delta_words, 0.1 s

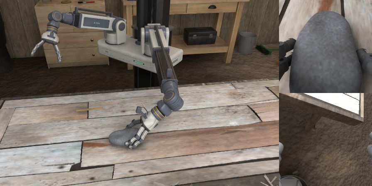R -530 594 1275, -16 75 -64, -87 -42 -27, 126, tips 0 -75 146, 12 74 147, -12 74 147. L -46 719 760, -76 61 -22, -17 14 97, 88, tips 0 55 145, 12 -50 146, -12 -49 146. Camera 746, 0 55 84, 100 0 0

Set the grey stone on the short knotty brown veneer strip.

R right 0 L down 1 away 1 tipnear 1 close 5t500492500i500497500m500498500
